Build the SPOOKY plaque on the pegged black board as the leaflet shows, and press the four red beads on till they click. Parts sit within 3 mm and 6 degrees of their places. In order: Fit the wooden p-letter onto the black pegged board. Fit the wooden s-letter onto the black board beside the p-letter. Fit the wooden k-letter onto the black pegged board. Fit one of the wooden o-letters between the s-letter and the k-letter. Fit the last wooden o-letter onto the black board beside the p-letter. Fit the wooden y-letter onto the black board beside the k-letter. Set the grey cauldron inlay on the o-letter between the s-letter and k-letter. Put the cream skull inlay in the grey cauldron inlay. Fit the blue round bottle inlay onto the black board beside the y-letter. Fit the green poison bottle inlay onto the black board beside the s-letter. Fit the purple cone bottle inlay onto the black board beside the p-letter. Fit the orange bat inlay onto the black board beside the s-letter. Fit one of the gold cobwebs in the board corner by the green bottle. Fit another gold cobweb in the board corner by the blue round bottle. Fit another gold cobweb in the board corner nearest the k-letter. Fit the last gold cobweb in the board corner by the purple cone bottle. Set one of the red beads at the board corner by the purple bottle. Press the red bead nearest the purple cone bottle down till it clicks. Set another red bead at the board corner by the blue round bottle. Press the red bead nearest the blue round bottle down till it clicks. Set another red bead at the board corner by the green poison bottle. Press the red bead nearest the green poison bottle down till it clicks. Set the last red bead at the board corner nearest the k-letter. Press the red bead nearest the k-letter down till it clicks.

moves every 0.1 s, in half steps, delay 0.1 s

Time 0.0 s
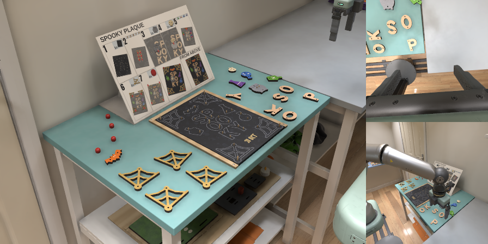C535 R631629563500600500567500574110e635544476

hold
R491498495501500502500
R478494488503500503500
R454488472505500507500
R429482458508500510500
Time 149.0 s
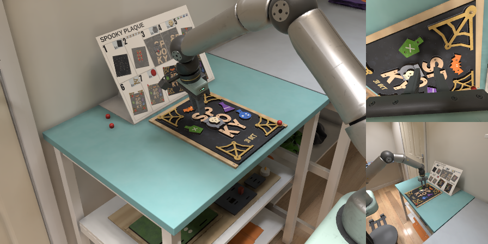C535 R510672514521597513447500585027e558572455

B500544499
B500532499
B500516499
hold
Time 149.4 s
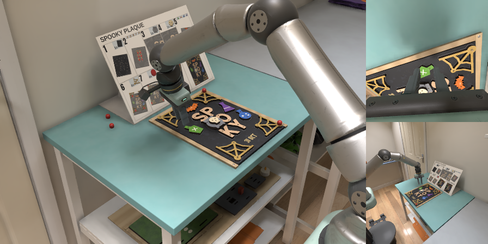C535 R498672501521597513447500585027e545571441

hold
hold
hold
hold
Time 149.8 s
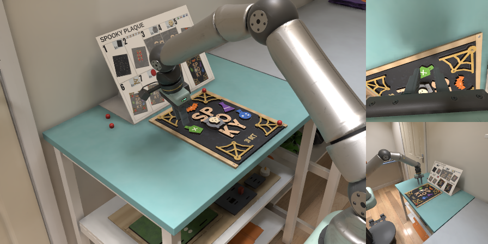C535 R499672501521597513447500585027e545571440

R482500503501490497500
R458500504503476497500
R427500496506456493500
R400500489510438492500
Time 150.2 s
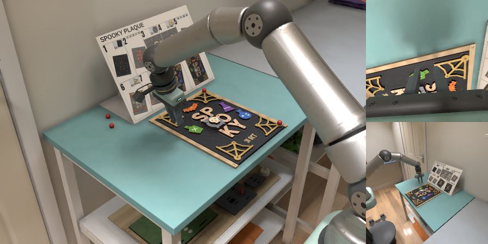C535 R492672502521596517436500577027e543573440

R381500489510428492500
R377500495512426493500
R380500517516424496500
R383502537514424498500
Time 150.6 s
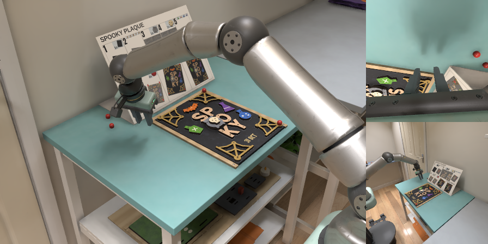C535 R466672500512593535405500532027e531580437

R393506555515426500500
R403510559513432501500
R430514551510450502500
R458520535508468503500
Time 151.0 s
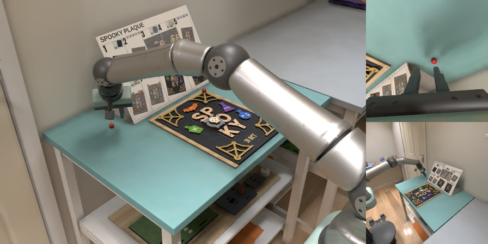C535 R444674511492589544402501480027e524596439

R482512518505484502500
hold
hold
R501502502501500502500
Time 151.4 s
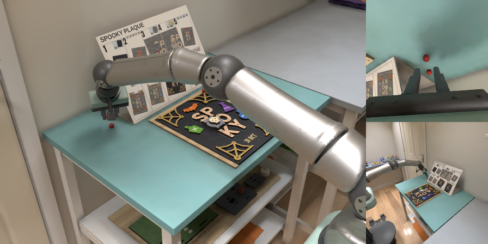C535 R440676514486588546405501470027e522603440

hold
R500500500
hold
R498512501
R498526501
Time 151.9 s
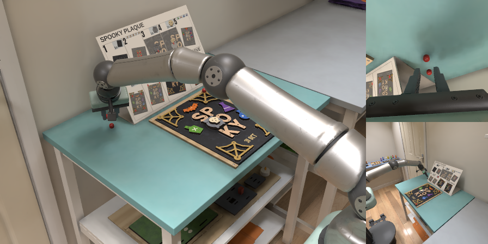C535 R440676515486588546405500470027e522602440

R498534501
R500530500
R500522500
R500514500
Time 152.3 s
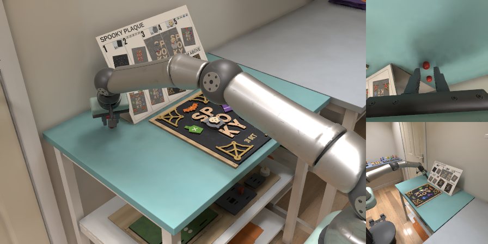C535 R440683515486588546405500470027e521606440

R500506500
hold
hold
R501500502500498500473
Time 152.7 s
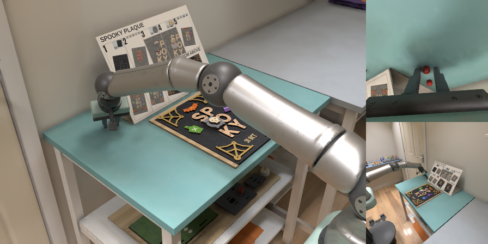C535 R440684515486588546405500470027e521607441

hold
R500500500
hold
hold
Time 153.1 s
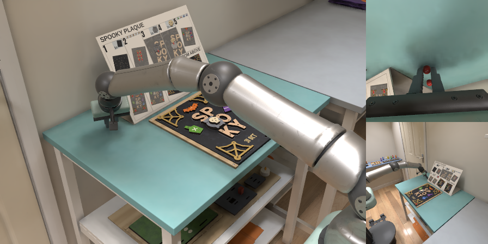C535 R440685515485588546405500469015e521607441

hold
R500484500
R504468498500502500500
R517456489500508500500
R533452475500514500500
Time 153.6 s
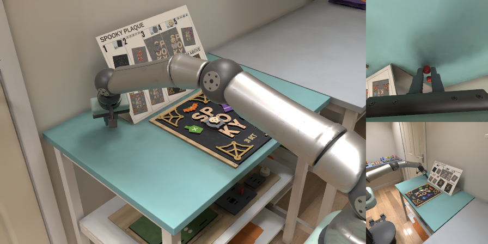C535 R440681515485588546405500470015e522605440

R563460459498524501500
R593476453497536499500e539398479
R610488483499544498500e538426487
R613498522499546498500
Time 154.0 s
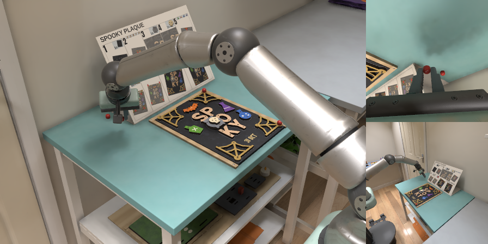C535 R454673507493588548401499488015e529584437

R598508563499544498500
R576512585499540498500
R557522565499530498500
R542526533500518500500
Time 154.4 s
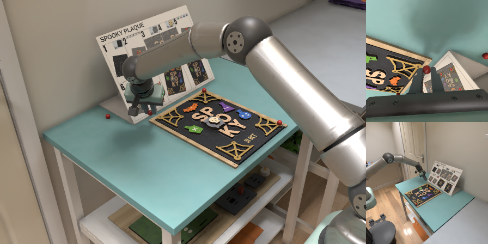C535 R475673518510588547402500521015e533583441

R522516511503508501500
hold
hold
hold
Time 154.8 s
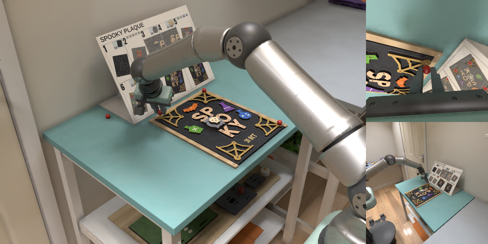C535 R481677523514588546404500529015e534586443

hold
hold
R498502501
R498506501
R500510500
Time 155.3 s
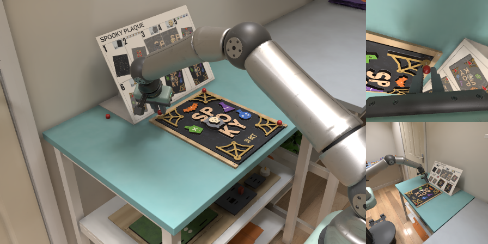C535 R480677523514587546404500529015e534586443

R500512500
R500512500
R500508500
hold
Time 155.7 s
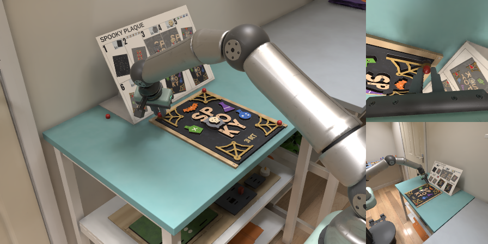C535 R480680523514587546404500529015e534587443

hold
R499500498
hold
R500500500500500500511
hold
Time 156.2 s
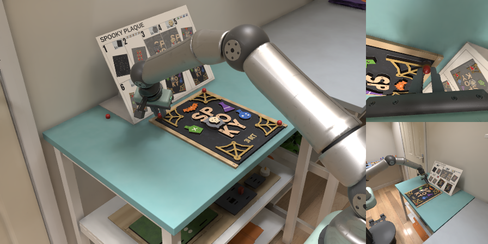C535 R480680523514587547404500529020e533587443

R500498500498500501500
R500490500492500501500
R499482498484500504500
R500488496471502508500
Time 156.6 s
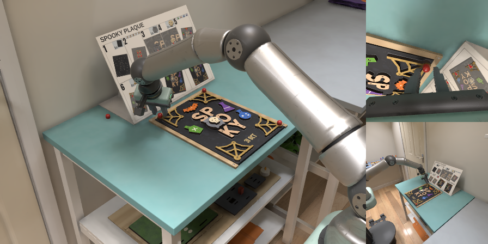C535 R480678522513590543404500529026e534587444

R498494496460500512500
R498500496454500515500
R498500494456500514500
R498500496465500510500
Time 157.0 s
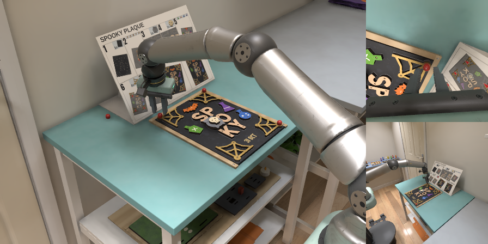C535 R480677521505599514404500529026e540595451

R501500497479500507474
R501500497491500504500
R500500500496500502500
hold
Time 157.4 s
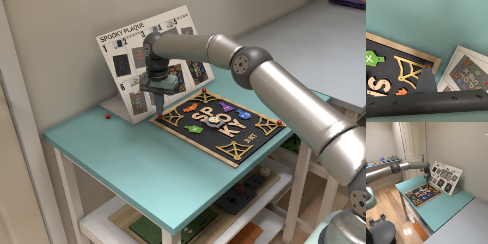C535 R480677521500600500404500529000e540605454

R500502500
R499512498
R500522500
R500526500
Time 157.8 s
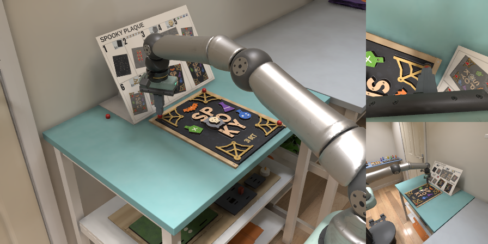C535 R480678521500600500404500529000e540606454

R500532500
R500534500
R500530500
R500514500
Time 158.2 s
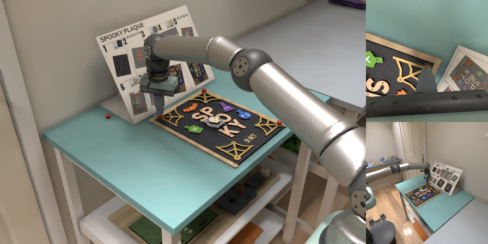C535 R480678521499600500404499529000e540606455

R500496500
R500494500
R500494500
hold
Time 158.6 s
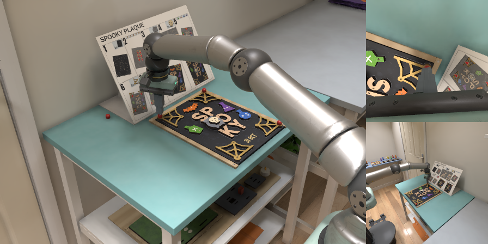C535 R480677521500600499404500529000e540606454

hold
R489488489506496498525
R476478478514492496500
R455478465524486495500
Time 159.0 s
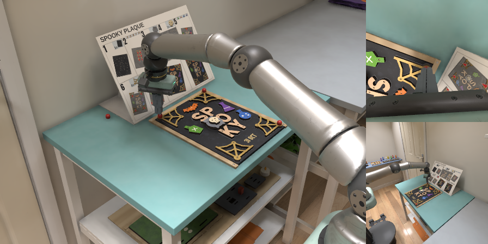C535 R478676519501600503404500527016e539604454

R437486457532480493500
R419494460538478493500
R412496469541476494500
R406500487540476497500
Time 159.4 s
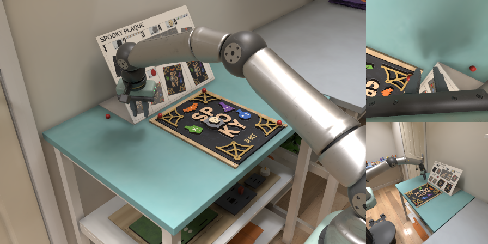C535 R463673511504596528401500512025e533592445

R406500504540476498500
R413502530541476500500
R421500550542476502500
R441504568540476503500
